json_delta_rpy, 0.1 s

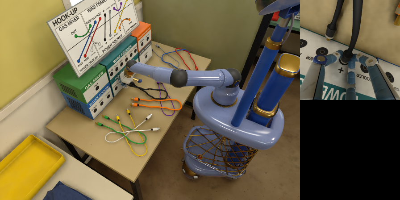R 697 191 868, 45 -8 -89, 16 99 -1, 12, tips 0 -27 149, 7 5 146, -2 6 144. Base. Camera -33 956 1911, 36 -53 -76, -85 -52 -4

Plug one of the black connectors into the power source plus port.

{"arm": {"position": {"x": 1.4, "y": 0.5, "z": -0.5}, "grip": 0.26}}
